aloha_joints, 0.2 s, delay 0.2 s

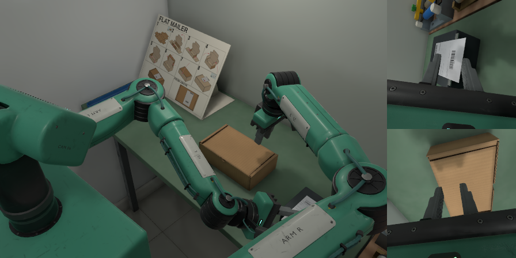R joints 101 22 -98 77 -75 79 -29, 687 -57 138, 3 18 -98, -99 13 -1, 29. L joints 91 -3 -106 107 16 -65 22, 509 -260 92, 68 -61 -42, -48 6 -87, 36. Torso joints 518. Base. Camera -17 -411 826, 57 51 -65, 65 -76 -3
[1.587, -0.056, -1.843, 1.862, 0.288, -1.126, 0.379, 0.32, 1.766, 0.385, -1.707, 1.343, -1.303, 1.382, -0.504, 0.26, 0.518, 0.000, 0.000, 0.000]

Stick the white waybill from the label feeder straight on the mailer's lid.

[1.587, -0.057, -1.842, 1.862, 0.289, -1.126, 0.379, 0.00, 1.766, 0.385, -1.707, 1.343, -1.303, 1.382, -0.504, 0.26, 0.518, 0.000, 0.000, 0.000]
